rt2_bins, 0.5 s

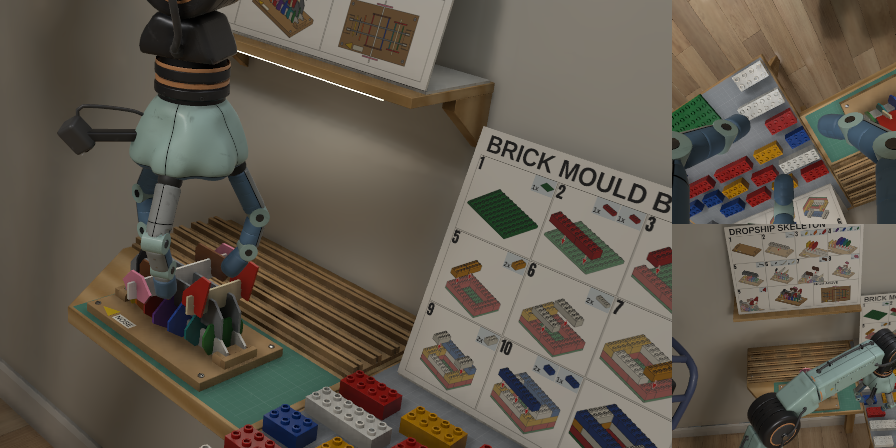R 455 -253 977, 0 1 -100, 52 85 1, 62, tips 0 -39 147, 34 20 146, -34 19 147. Base. Camera 338 -958 1322, 31 87 -39, 95 -29 10

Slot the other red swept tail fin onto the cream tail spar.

0 125 123 127 128 128 128 143 128 128 128 128 128 128 128 128 128 128 128 128
